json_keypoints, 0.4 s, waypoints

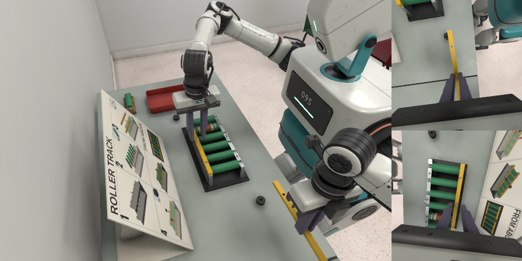R 452 -76 906, 0 -1 -100, 100 4 0, 27. L 294 292 922, 0 0 -100, -100 -4 0, 12. Base. Camera 588 497 1495, -16 -70 -70, -97 25 -3
{"right": {"points": [451.6, -75.0, 1025.9, 428.3, -76.8, 905.9, 475.6, -74.7, 906.0]}, "left": {"points": [294.0, 292.7, 1041.9, 277.4, 291.7, 921.9, 309.7, 292.9, 921.8]}, "base": [0.0, 0.0, 0.000]}

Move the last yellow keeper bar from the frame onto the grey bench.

{"right": {"points": [450.5, -75.5, 1003.8, 427.1, -77.0, 883.8, 474.5, -75.3, 883.9]}, "left": {"points": [294.5, 292.7, 1041.9, 283.8, 292.3, 922.0, 303.8, 293.1, 921.8]}, "base": [-0.2, 0.0, 0.000]}
